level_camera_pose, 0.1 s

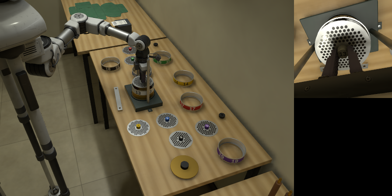R -23 904 1228, -1 100 -1, 33 -1 -94, 20. Base. Camera 1034, 0 65 76, 100 0 0
R494726557499600499533499406020 B500500500

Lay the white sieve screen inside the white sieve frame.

R495726557499600499533499406000
